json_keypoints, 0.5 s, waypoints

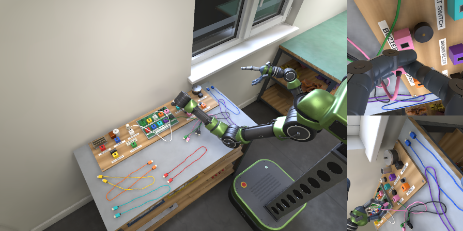R 562 -69 1025, 69 37 -62, -44 -46 -77, 126, tips 0 -75 145, 12 74 146, -12 74 146. L 650 359 896, 0 -29 -96, 92 -38 11, 0, tips 0 6 141, 12 4 141, -12 -17 148. Base. Camera -53 923 1995, 51 -33 -79, -56 -83 -2
{"right": {"points": [479.5, -114.1, 1098.9, 594.4, -35.3, 1080.7, 530.2, -103.2, 968.3], "thumb": [0.0, -75.3, 145.3], "index": [11.5, 73.8, 146.4], "middle": [-11.5, 74.1, 146.4]}, "left": {"points": [650.2, 394.2, 1011.2, 659.2, 355.6, 897.5, 640.8, 363.2, 895.2], "thumb": [0.0, 5.7, 141.3], "index": [11.5, 4.0, 141.2], "middle": [-11.5, -17.2, 147.8]}, "base": [0.0, 0.0, 0.000]}

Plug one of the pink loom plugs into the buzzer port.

{"right": {"thumb": [0.0, -75.1, 145.1], "index": [11.5, 73.8, 146.5], "middle": [-11.5, 73.6, 146.6]}, "left": {"points": [655.8, 411.9, 990.0, 665.8, 353.5, 885.2, 648.0, 361.4, 881.0], "thumb": [0.0, -5.0, 136.7], "index": [11.5, 6.4, 139.8], "middle": [-11.5, 3.9, 138.5]}, "base": [0.0, 0.2, 0.000]}
